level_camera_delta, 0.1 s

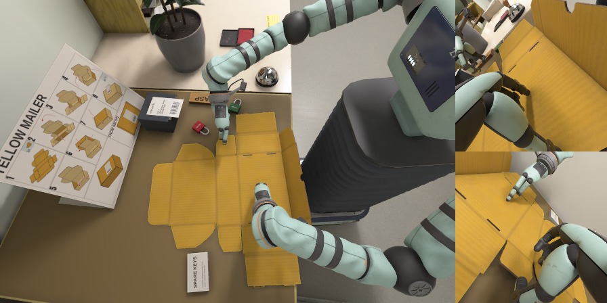R -53 638 367, 0 99 -17, 0 -17 -99, 29, tips 13 11 91, 13 68 91, 5 36 62. L 55 669 159, -1 100 1, 17 1 -99, 59, tips 12 11 102, 13 -85 105, 5 -36 63. Base. Camera 680, -6 90 44, 100 7 0

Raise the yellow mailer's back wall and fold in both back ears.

R499501500500500500499t500500500i501500500m500500500 L500510499499501499485t497493501i502512503m500500501 B500500500
